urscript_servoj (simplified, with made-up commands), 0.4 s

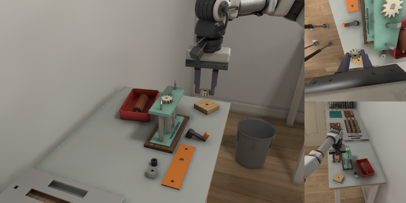R joints 48 105 -80 114 -72 93 -35, 662 88 116, 0 0 -100, 97 22 0, 33. Torso joints 532. Base. Camera 449 726 451, 46 -74 -49, -86 -51 -2
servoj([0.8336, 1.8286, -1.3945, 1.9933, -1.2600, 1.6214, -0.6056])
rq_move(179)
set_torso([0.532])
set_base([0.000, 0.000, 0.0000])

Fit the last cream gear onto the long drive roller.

servoj([0.5878, 1.8841, -1.3875, 1.6722, -1.2308, 1.7156, -0.8108])
rq_move(255)
